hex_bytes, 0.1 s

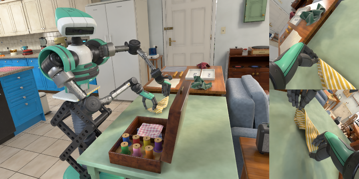R 59 539 1190, 1 100 -1, 100 -1 -6, 31, tips 15 24 125, 21 70 126, 4 70 125, -13 71 121, -28 73 110. L 203 515 1335, 0 100 0, -67 0 -74, 0, tips 15 -39 125, 22 -51 126, 4 -47 126, -13 -47 122, -28 -49 109. Base. Camera 564, -3 32 95, 100 9 0

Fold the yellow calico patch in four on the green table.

8027FC80F800800800AE0800800800800800800800800800800800800800800800800800800800800800FFF800800800800800800800800800800800800800800800800800800
